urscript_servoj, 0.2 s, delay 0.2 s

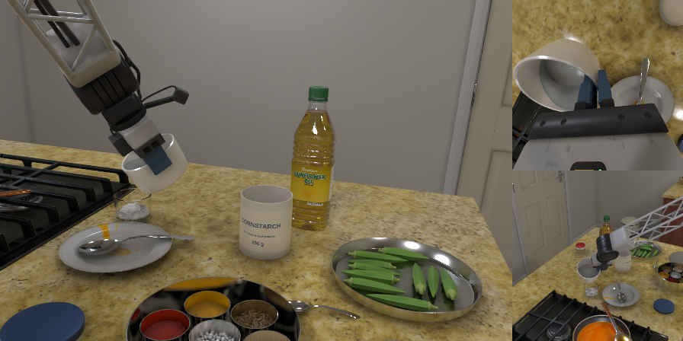R joints -17 17 18 88 -37 44 85, 941 206 127, 42 -31 -86, -67 -74 -6, 7. Camera 215 -189 376, 92 26 -30, 28 -96 4
servoj([-0.3036, 0.2978, 0.3077, 1.5398, -0.6480, 0.7622, 1.4831])
rq_move(235)

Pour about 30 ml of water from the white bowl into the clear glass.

servoj([-0.3131, 0.2868, 0.3194, 1.5464, -0.7157, 0.7538, 1.5424])
rq_move(255)
